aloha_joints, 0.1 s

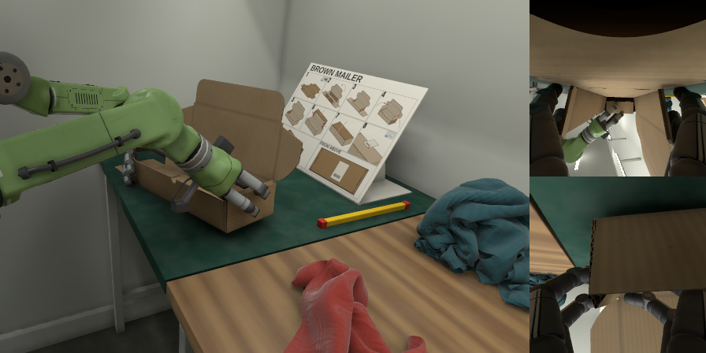R joints -9 -33 30 102 154 60 85, 508 -160 63, 74 -1 -67, -1 100 -3, 32, tips 18 -24 130, 18 25 130, -18 15 130, -18 -21 130. L joints 20 10 15 55 105 -128 -152, 485 121 26, 2 -89 -45, 100 2 0, 126, tips 18 79 144, 18 -78 144, -18 -78 144, -18 79 144. Torso joints 746. Base. Camera 77 -632 371, 65 66 -38, 73 -67 9
[0.355, 0.170, 0.264, 0.956, 1.839, -2.228, -2.662, 1.00, 0.018, 0.079, 0.144, 0.018, -0.078, 0.144, -0.018, -0.078, 0.144, -0.018, 0.079, 0.144, -0.165, -0.577, 0.525, 1.772, 2.688, 1.045, 1.478, 0.25, 0.018, -0.024, 0.130, 0.018, 0.025, 0.130, -0.018, 0.015, 0.130, -0.018, -0.021, 0.130, 0.746, 0.000, 0.000, 0.000]

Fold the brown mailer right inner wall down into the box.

[0.355, 0.176, 0.259, 0.947, 1.845, -2.231, -2.667, 1.00, 0.018, 0.079, 0.144, 0.018, -0.079, 0.144, -0.018, -0.078, 0.145, -0.018, 0.076, 0.146, -0.156, -0.574, 0.525, 1.769, 2.695, 1.045, 1.467, 0.24, 0.018, -0.022, 0.130, 0.018, 0.025, 0.130, -0.018, 0.010, 0.130, -0.018, -0.023, 0.131, 0.746, 0.000, 0.000, 0.000]
